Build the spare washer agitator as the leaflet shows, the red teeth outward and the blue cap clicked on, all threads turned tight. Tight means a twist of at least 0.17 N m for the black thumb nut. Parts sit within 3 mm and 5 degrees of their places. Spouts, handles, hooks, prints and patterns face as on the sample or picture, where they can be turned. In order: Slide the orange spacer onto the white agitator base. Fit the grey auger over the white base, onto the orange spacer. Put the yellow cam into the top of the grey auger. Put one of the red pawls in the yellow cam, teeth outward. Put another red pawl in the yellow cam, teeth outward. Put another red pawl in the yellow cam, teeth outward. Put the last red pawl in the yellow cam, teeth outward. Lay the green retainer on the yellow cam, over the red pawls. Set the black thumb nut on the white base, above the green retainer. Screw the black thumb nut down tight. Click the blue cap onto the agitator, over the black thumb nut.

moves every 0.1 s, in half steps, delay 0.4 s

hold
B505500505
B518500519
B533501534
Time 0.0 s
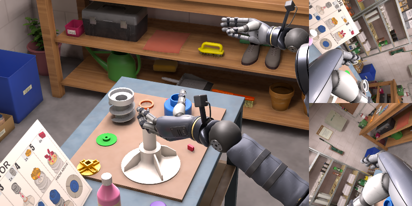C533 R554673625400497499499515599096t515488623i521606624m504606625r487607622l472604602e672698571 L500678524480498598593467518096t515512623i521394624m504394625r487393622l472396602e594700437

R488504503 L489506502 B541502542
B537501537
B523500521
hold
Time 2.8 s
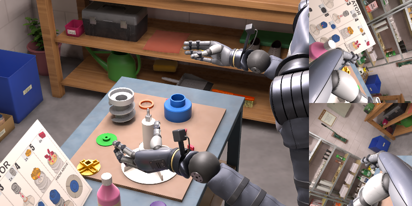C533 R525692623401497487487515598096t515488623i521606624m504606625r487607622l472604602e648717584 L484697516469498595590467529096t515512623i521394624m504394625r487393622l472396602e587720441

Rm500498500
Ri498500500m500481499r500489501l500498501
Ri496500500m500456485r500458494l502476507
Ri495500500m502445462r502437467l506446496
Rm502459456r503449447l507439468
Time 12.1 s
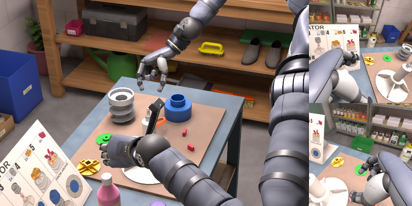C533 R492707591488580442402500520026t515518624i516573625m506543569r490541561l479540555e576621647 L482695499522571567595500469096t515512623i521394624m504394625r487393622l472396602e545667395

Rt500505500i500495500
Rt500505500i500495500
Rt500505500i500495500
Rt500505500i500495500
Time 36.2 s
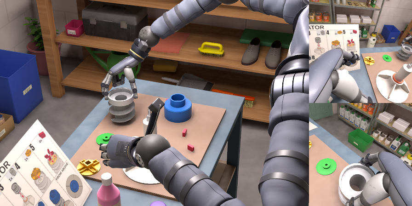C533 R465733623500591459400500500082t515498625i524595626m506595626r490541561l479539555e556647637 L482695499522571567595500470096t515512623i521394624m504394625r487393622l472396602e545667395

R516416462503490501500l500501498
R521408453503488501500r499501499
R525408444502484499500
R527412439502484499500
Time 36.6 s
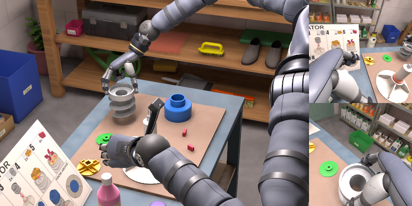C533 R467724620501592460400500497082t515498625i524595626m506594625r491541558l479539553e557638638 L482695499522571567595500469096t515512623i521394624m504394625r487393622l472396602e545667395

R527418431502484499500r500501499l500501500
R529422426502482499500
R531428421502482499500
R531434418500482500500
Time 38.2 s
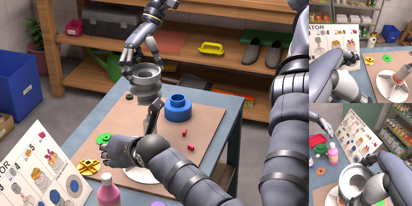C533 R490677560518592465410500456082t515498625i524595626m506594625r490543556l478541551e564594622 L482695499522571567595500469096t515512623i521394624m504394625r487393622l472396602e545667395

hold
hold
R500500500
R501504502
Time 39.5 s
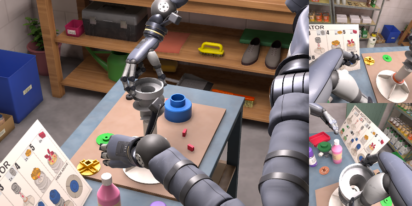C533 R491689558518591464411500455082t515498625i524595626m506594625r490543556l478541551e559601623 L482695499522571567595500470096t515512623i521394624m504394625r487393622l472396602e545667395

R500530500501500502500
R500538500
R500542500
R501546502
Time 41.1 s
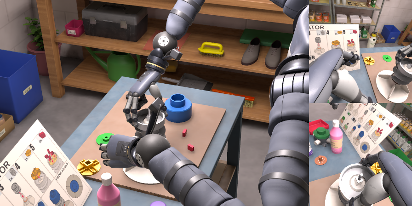C533 R491713558518592464411500455082t515497625i523595626m506594625r490543556l478542551e550618626 L482695499522571567595500469096t515512623i521394624m504394625r487393622l472396602e545667395

Li496500500m500547485r500538496l502520507
Li495500500m501555465r502563471l505552498
Lm502542453r502554450l507562471
Li498500500m502518464r502527451l505541452
Lr501505473l502514464
Rt500516502m500489500 Ll500499485
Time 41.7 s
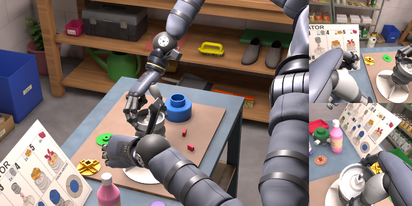C533 R491713558518592464411500455082t515497625i523595626m506594625r490543556l478542551e550618626 L482695499522571567595500469081t515512623i517394624m504439611r487434616l474420609e545667395

Lr500499497l501500497
Rt500508501i500496500m500494500 Lt500492501i500508501l501500496
Rt501500500i501500500m500500499 Lt500488501i500511501
Rt500499500i500502500m500502500 Lt500487501i500513501
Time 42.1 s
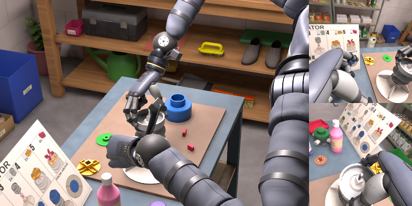C533 R491713558518592464411500455082t515497625i523595626m506594625r490543556l478542551e550618626 L482695499522571567595500470072t515512623i516395624m506457575r490460568l478462564e545667395

Rt500498500i500503501m500503500 Lt500487500i500513500
Rt500497500m500504501 Lt500487500i500514500
Ri500502500m500503500 Lt500487500i500513500
Lt500488500i500512500
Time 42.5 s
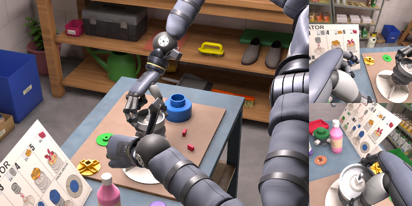C533 R491713558518592464411500455086t515495625i524596626m506595625r490543556l478542551e550618626 L482695499522571567595500469055t515501624i516406625m506457575r490459566l479461560e545667395

Rt500501500 Lt500490500i500505500
Rt500502501 Lt500498500i500504500
Lt500498500
Lt500499500i500503500
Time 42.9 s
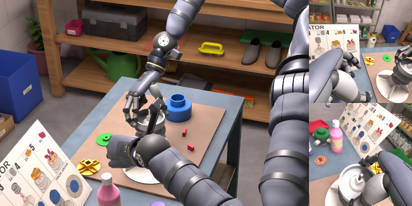C533 R491713558518592464411500455091t515492624i524598627m506599626r490543556l478542551e550618626 L482695499522571567595500469031t515486624i516422625m506457575r490459566l479461560e545667395

Ri499502499 Lt501486497i501514497m500500497r500500498l500499498
Lt500496499i500504499m500500499r501500500l500500499
Lt499501500i499497500r500500501
Ri500503499 L497502506498502501500i499492502m500500502l500500501
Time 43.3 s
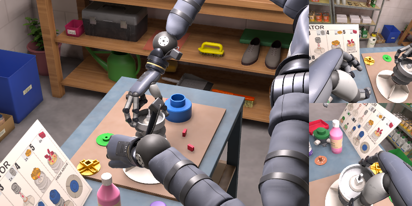C533 R491713558518592464411500455091t515493625i524598627m506599625r490543556l478542551e550618626 L482695499522571567595500469025t515481624i516426625m506457575r490459566l479461560e545667395

R501494502t500502501 L492506515496504502500
R499490503 L484510522493506504500
R499484503 L479516529488508504500t500501500
R500482504499502498500e508492507 L476520535487508505500e460572544
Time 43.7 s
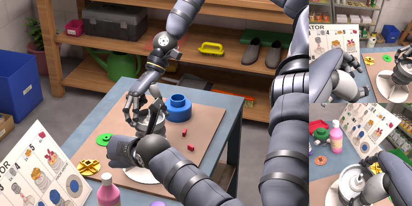C533 R491713558518592464411500455091t515493625i523598627m506599625r490543556l478542551e550618626 L482695499522571567595500469021t515478624i515428625m506457574r490460566l479461559e544666395

R501480506497504499500t500499500m500503500r500499502l500499501 L473522543487510505500
R505476513495508498500t500497499i501504499m500504500r500499504l500498504 L465530562481514508500
R511470521491514496500t500496499l501498506 L453536579477518512500
R519474535486522494500i501504499r500499506l501500504 L449540588475520513500
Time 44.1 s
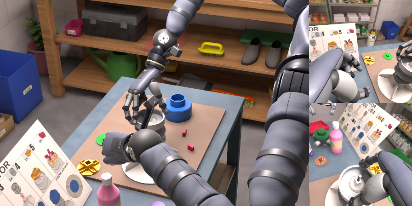C533 R491710559518592464411500455088t515495625i523598627m506599625r490543556l478542551e551617626 L479698504523575561593500464023t515479624i515426626m506457575r490459566l478461560e538667398

R529480546483528493500i500503499r500500504l501500502 L452542589476518515500
R536488556481530494500l500500502 L453544588476518515500
R540494563479530495500t500499500r500500502 L453546583477518517500
R543502568480530497500l500500502 L452550580477516517500
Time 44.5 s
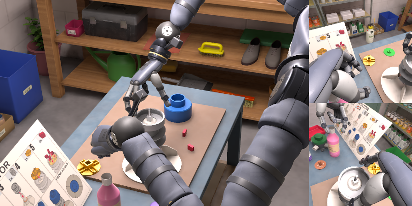C533 R493704563516589456406500465096t515492624i524601626m506603625r490541561l478540556e558614631 L469707519525586545588500452023t515480624i515426626m506457575r490459566l478461560e521687421

R546510571480530497500r500500502 L453554579480516517500
R548514574478530498500r500499501 L453558574480516517500
R549514576479530500500r500499501l501500501 L454562567482516518500
R549516576480530501500r500499501 L456564557486514516500
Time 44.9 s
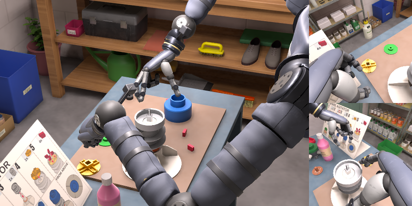C533 R500702574509582443401500485096t515491624i523602626m506603625r490541564l478540557e569616641 L460716535521594528581500442023t515480624i515426626m506457575r490459566l478461560e511691438

R551520575480530501500l500499501 L461564546489514513500
R547520572481530503500l500499501 L466560529492512511500
R544518567481528503500 L473550517496510509500
R539516556484524504500 L483536507498506505500
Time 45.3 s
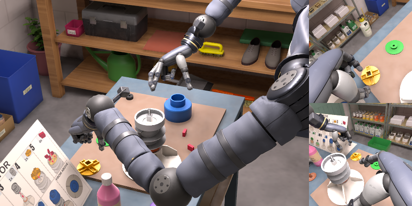C533 R509705589494572431400500507096t515491624i523602626m506603625r490540566l479540559e591626654 L450729550512599512573499432023t515480624i515426626m506457575r490459566l478461560e504692458

R531512547488520504500 L492520502499502503500
R521508532492512502500 L496510497
R511504517496508502500
R504502507
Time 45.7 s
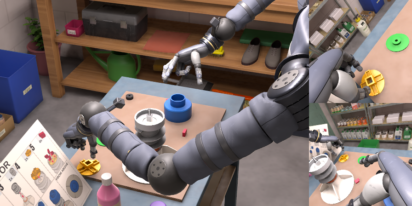C533 R518708604477561424404500529096t515490624i523602626m506603625r490540566l479539560e615640658 L443740556506600505567500426023t515480624i515426626m506457575r490459566l478461560e503691470

hold
L500500500
hold
hold
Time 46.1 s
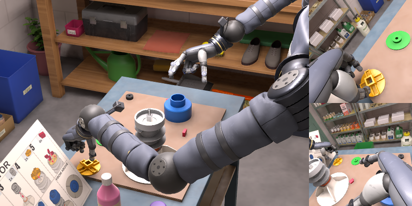C533 R522710610469557424407500537096t515490624i523602626m506603625r490540566l479539560e627646657 L442742556505600505567500426023t515480624i515426626m506457575r490459566l478461560e503692472

L500506500
L500512500
L500520500
L500524500
L500528500
L500526500
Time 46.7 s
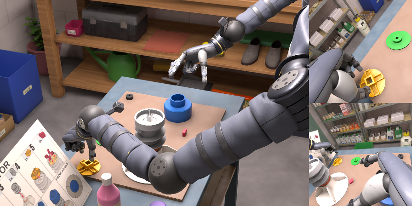C533 R522710610469557424407500537096t515490624i523602626m506603625r490540566l479539560e627646656 L442743556505600505567500426023t515480624i515426626m506457575r490459566l478461560e504692472

L502520499
L500514500
L500508500
L500506500
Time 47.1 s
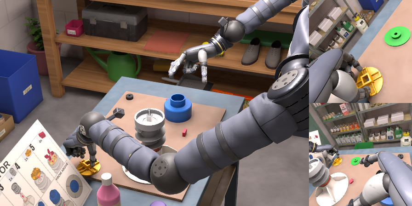C533 R522710610469557424407500537096t515490624i523602626m506603625r490540566l479539560e627646656 L442749556505600505567500426023t515480624i515426626m506457575r490459566l478461560e505694473

hold
hold
Lt501496501i500506500
hold
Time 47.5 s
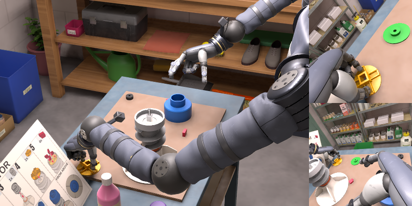C533 R522710610469557424407500537096t515490624i523602626m506603625r490540566l479539560e627646656 L442751556505600505567500426023t515480624i515426626m506457575r490459566l478461560e505694474

Li500506499
Lt500495500i500506500
Lt499494500i500505500
Lt499494499i500504500
Lt499494500i500506500
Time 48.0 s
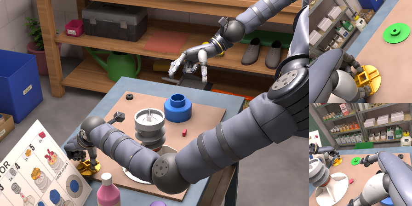C533 R522710610469557424407500537096t515490624i523602626m506603625r490540566l479539560e627646656 L442751556505600505567500426019t515478625i515430626m506457575r490459566l478461560e505694474

Lt500496499i500505499r500500499
Lt501491498i501510497m500500498r500500498l501500498
Lt502485495i503515494m500500497r500500497l501500497
Lt502484495i502515495m500500497r500500497
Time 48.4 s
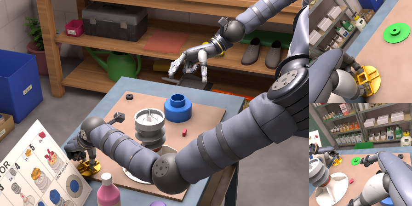C533 R522710610469557424407500537096t515490624i523602626m506603625r490540566l479539560e627646656 L442751556505600505567500426011t515472625i515435626m506457575r490459566l478461560e505694474

Lt502483495i503516495m500500497r500500497l501500497
L502498499m500500497r500500497
L500494500m500500497r500500497l501500498
L500490500500502500500i502516495m500500497r500500497l500500498
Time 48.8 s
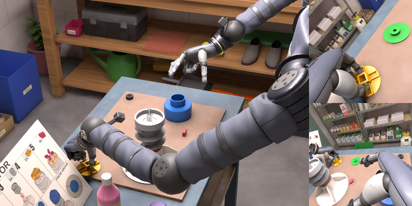C533 R522710610469557424407500537096t515490624i523602626m506603625r490540566l479539560e627646656 L442751556505600505567500426009t515471625i516438625m506457572r490460564l479461558e505694474

L500480500500504500500
L502466499500508500500m500500497r500499497l500500498
L504448500498516501500
L509432500498524501500m500500497r500499498l500499498
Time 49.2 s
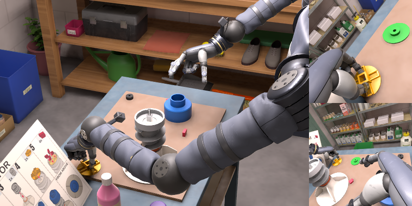C533 R522710610469557424407500537096t515490624i523602626m506603625r490540566l479539560e627646656 L442751556505600505567500426009t515471624i516438626m507457569r490460561l479461555e505694474

L517418502499530503500
L526412502499534503500e478466480
L538412503498536501500m500499498r500499499l500499499e478464480
L546412501500538500500
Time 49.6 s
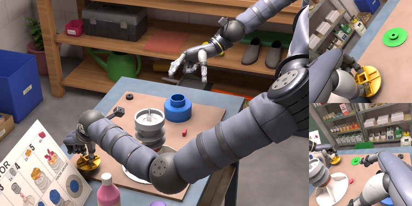C533 R522710610469557424407500537096t515490624i523602626m506603625r490540566l479539560e627646656 L443744556505600504562500421009t515471624i516438626m507457566r490459558l479461553e504692472

L555414501500538500500
L561418500500538500500t503483495m500499500r499499499l500499500
L567422503500536500500
L572428503499536498500
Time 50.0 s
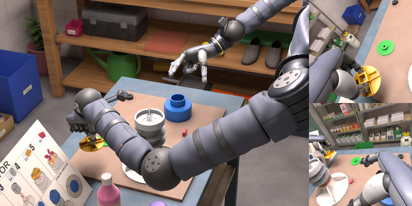C533 R522710610469557424407500537096t515490624i523602626m506603625r490540566l479539560e627646656 L449724557504600502538500408009t515471624i516438626m507456563r490458557l478459551e499684467

L576432503499538498500
L578440502499538498500
L578452502499536498500
L574466504501532497500
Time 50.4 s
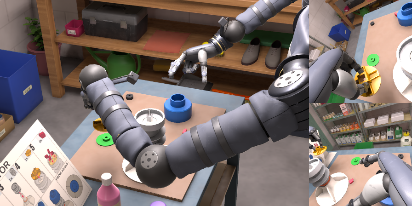C533 R522710610469557424407500537096t515490624i523602626m506603625r490540566l479539560e627646656 L461708557503600501515500401010t516471624i516438626m507455563r490457556l478458551e497680465

L565484504500530496500
L556498502500526496500
L540510504498520496500
L529516503498514496500
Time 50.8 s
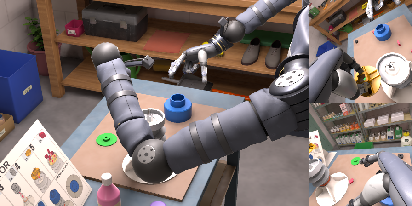C533 R522710610469557424407500537096t515490624i523602626m506603625r490540566l479539560e627646656 L479695557503600499484500401010t516471624i516438626m507455563r489457556l478458551e495677466

L514516502498508496500
L507510501501504497500
L502504499
hold
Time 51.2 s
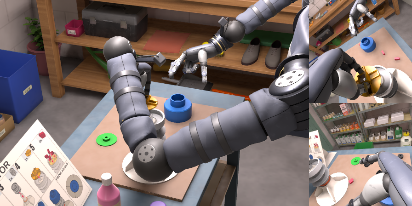C533 R522710610469557424407500537096t515490624i523602626m506603625r490540566l479539560e627646656 L490695558505600498468500405010t516471624i516438626m507455563r489457556l478458551e496679467

L500500500
hold
hold
L498502501500502500500
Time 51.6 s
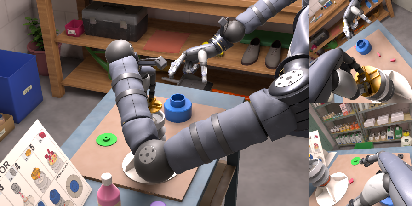C533 R522710610469557424407500537096t515490624i523602626m506603625r490540566l479539560e627646656 L491697558506600498465500406010t516471624i516438626m507455563r489457556l478458551e496680467

L499504503
L499508503500504500500
L501514502
L501520502501502502500
L500524500503502501500
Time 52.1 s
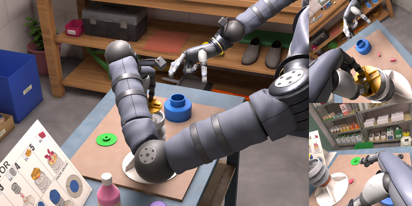C533 R522710610469557424407500537096t515490624i523602626m506603625r490540566l479539560e627646656 L491697558507600498464500407010t516471624i516438626m507455563r489457556l478458551e496680468

L500524500
L499520498
L500516500
L500514500
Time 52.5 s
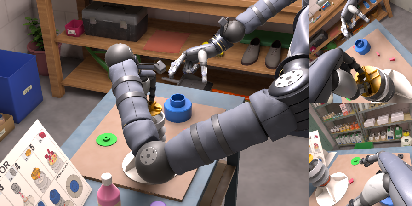C533 R522710610469557424407500537096t515490624i523602626m506603625r490540566l479539560e627646656 L491701559506600499462501407010t516471624i516438626m507455563r489457556l478458551e497682468

L500514500
L500514500
L500516500t501484495
L500514500
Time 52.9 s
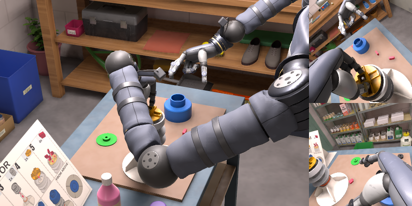C533 R522710610469557424407500537096t515490624i523602626m506603625r490540566l479539560e627646656 L491705559506600499462501408010t516471624i516438626m507455563r489457556l478458551e498683467

L500510500
L500506500
hold
hold
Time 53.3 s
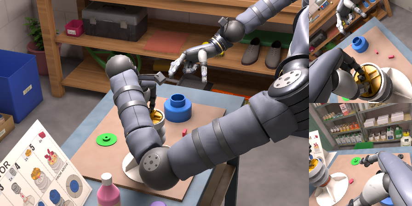C533 R522710610469557424407500537096t515490624i523602626m506603625r490540566l479539560e627646656 L491708559506600499462501408010t516471624i516438626m507455563r489457556l478458551e499685467

L500500500
Rm500498500
Rt500499500i498502499m499483498
Rt500498500i494503499m499453482
Rt500498499i493504498m500448462
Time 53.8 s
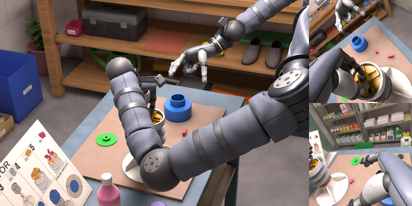C533 R522710610469557424407500537096t515490624i523602626m506603625r490540566l479539560e627646656 L491709559506600499462501408010t516471624i516438626m507455563r489457556l478458551e499685467

Ri494505498m501463458
Rm501485471
Rt500499500
Rm500498493
Rm500500495
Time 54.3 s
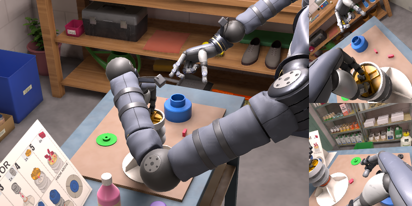C533 R522710610469557424407500537076t515489623i518602625m505558608r490540566l479539560e627646656 L491709559506600499462501408010t516471624i516438626m507455563r489457556l478458551e499685467

Rt500510502i500495502 Lt500489497i502512496
Rt500512502i500488502 Lt500497499i500503499
Rt500512501 Lt500501500i500499500
Rt500511500i500488500 Lt500502500i499498500
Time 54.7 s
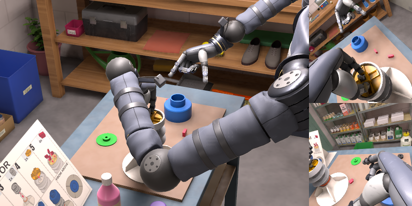C533 R522710610469557424407500537072t515487623i515606624m506543577r490540566l479539560e627646656 L491709559506600499462501408010t516471624i516438626m507455563r489457556l478458551e499685467

Rt500509499i500490499 Lt500503500i500497500
Rt500510500i500490500 Lt500504500i500495500r500500501
Rt500511500i500488500 Lt499506500i500493500m500499503r500501502l500500503
Rt500511500i500487500 Lt499504500i500495500m500502507r500502506l501502505
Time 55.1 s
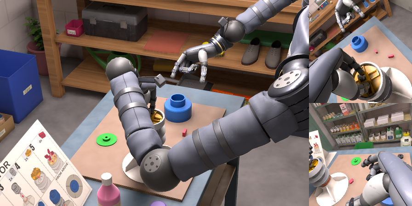C533 R522710610469557424407500537053t515500625i515594626m506544575r490540566l479539560e627646656 L491709559506600499462501408012t516472624i516436626m507455563r489457556l478458551e499685467

Rt500510500i500488500 Lm500502507r500501504l501502506
Rt500509500i500489500 Lt499501500m500502507l501501503
Rt500509500i500495500 Lm500500505r501502503l500500502
Rt500501500i500497500 Lt498501500i499501500r501502503l500500502
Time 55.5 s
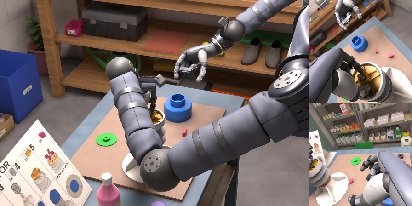C533 R522710610469557424407500537037t515511625i515582626m506544575r490540566l479539560e627646656 L491709559506600499462501408018t516476624i516431626m507455563r490458557l478458552e499685467

Rt500504499i500493499m500500499r500500499l500500499 Lr500501503
Rt500503500i500497500m501500500r499500500l501500500 Lr500500502
Rt500507499i500494499m500500499r500500499l500500499
Rt501514497i502488497m500500497r500500497l500500498 Lr500499501l501501501
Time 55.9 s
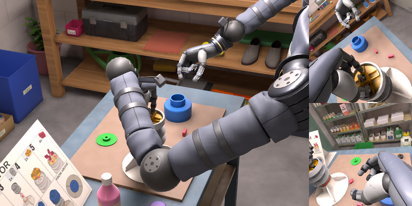C533 R522710610469557424407500537017t515524625i515568626m506544574r490540566l479539560e627646656 L491709559506600499462501408021t516478624i516429626m507457573r490460562l478460557e499685467

R498502501t500501500i500502500m499500500r500500501l500500501 Lr500499501
R495504507502498499500t500497501r500500501l500500501 L500496500i500500499
R490512519505494497500m500500502 L500490500t498501500
R481524537510486497500 L497480499499496498500t499500500
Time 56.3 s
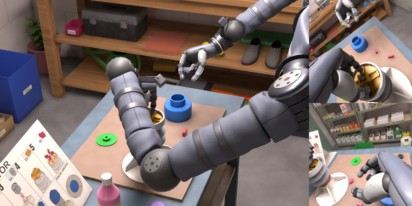C533 R522710610469557424407500537012t515527624i515564625m507543574r490540566l479539559e627646656 L491709559506600499462501408021t516478624i515429626m507456574r490461565l478460559e499685467

R473540552513480495500 L499474498498492496500t500499500
R465552563515474494500t500499500 L497470495496484493500t501498500i500500501
R462560570516470496500e418516503 L495470491496476488500e497494499
R461566572517468498500 L494472485495470487500e496488480
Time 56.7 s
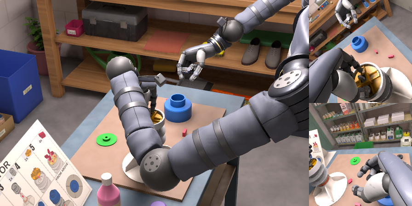C533 R521712613472560425406500534011t515529624i516565625m506544574r490540566l478539560e623645657 L491708559506600499462501407021t514479624i515429625m507456574r490460566l479461560e499684467

R462568570517468498500 L494474480497468486500e497488468
R465564566515470499500 L493476474498466488500
R468560560513474500500 L494480467499466485500
R474554550514478502500 L493484461499466485500
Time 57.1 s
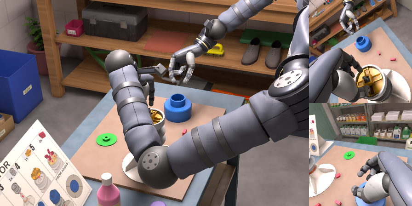C533 R515722625487567427402500517012t515528624i516566625m506544574r490540566l478539560e611646658 L491702558511599498473501404020t515478624i515429626m507456574r490460566l479461560e498683466

R481544537514482502500 L491486457502466486500
R488530524512490501500 L491488453502468486500
R493516513507496501500 L494490449502468486500
R498506505 L493492447503466485500
